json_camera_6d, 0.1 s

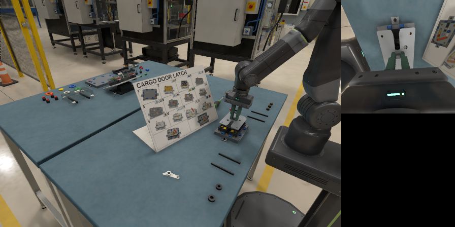R 301 18 895, -3 86 52, -80 -33 50, 14. Base. Camera 553, 2 -86 -52
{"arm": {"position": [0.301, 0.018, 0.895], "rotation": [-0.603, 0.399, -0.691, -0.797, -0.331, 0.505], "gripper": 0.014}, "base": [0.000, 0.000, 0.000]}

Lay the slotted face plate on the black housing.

{"arm": {"position": [0.303, 0.019, 0.898], "rotation": [-0.603, 0.400, -0.691, -0.797, -0.331, 0.505], "gripper": 0.000}, "base": [0.000, 0.000, 0.000]}
